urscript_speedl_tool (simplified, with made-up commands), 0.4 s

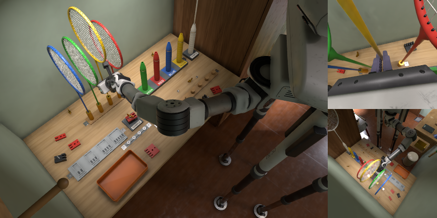R -293 901 700, -55 65 53, 70 0 72, 6. Base. Camera 1092, 0 85 52, 100 0 0

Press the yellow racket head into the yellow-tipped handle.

speedl(in_tool([0.000, -0.003, 0.000, 0.00, 0.00, 0.00]), a=5)
rq_move(255)
set_base([0.000, 0.000, 0.000])
